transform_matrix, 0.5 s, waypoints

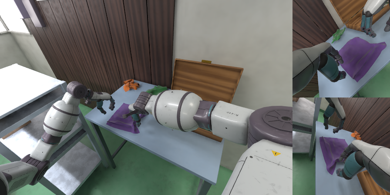R 668 180 937, 0 1 -100, 58 82 1, 32, tips 21 31 153, 30 84 154, 6 85 154. L 660 411 941, 1 0 -100, -97 23 -1, 32, tips 21 -32 153, 30 -84 154, 6 -84 154. Base. Camera 239 -205 1554, 65 45 -61, 52 -85 -8
right matrix: -0.816 0.578 -0.003 0.668 0.578 0.816 0.013 0.180 0.010 0.008 -1.000 0.937; gripper: 0.032; thumb: 0.021 0.031 0.153; index: 0.030 0.084 0.154; middle: 0.006 0.085 0.154
left matrix: -0.232 -0.973 0.012 0.660 -0.973 0.232 -0.003 0.411 0.000 -0.012 -1.000 0.941; gripper: 0.032; thumb: 0.021 -0.032 0.153; index: 0.030 -0.084 0.154; middle: 0.006 -0.084 0.154
base: 0.000 0.000 0.000

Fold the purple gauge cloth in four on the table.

right matrix: -0.877 0.480 -0.006 0.655 0.480 0.877 0.003 0.181 0.006 0.000 -1.000 0.930; thumb: 0.022 0.032 0.153; middle: 0.006 0.085 0.155
left matrix: -0.239 -0.971 0.008 0.643 -0.971 0.239 -0.006 0.404 0.004 -0.009 -1.000 0.933; thumb: 0.021 -0.031 0.153; middle: 0.006 -0.083 0.154
